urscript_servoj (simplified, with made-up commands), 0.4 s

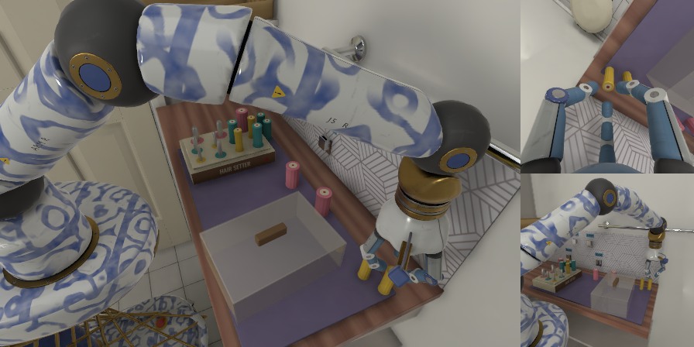R joints 17 48 7 64 -3 63 -125, 660 -121 98, 10 3 -99, -41 91 -1, 30, tips 0 -23 147, 20 11 146, -20 11 146. Torso joints 529. Base. Camera 430 -358 523, 5 75 -66, 99 -10 -3
servoj([0.2889, 0.8451, 0.1283, 1.1126, -0.0480, 1.0970, -2.1790])
rq_move(202)
set_thumb([0.000, -0.023, 0.147])
set_index([0.020, 0.011, 0.146])
set_middle([-0.020, 0.011, 0.146])
set_torso([0.529])
set_base([0.000, 0.000, 0.0000])

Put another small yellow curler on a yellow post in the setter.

servoj([0.2889, 0.8778, 0.1287, 1.1449, -0.0532, 1.0323, -2.1766])
rq_move(211)
set_thumb([0.000, -0.018, 0.147])
set_index([0.017, 0.010, 0.147])
set_middle([-0.018, 0.010, 0.147])
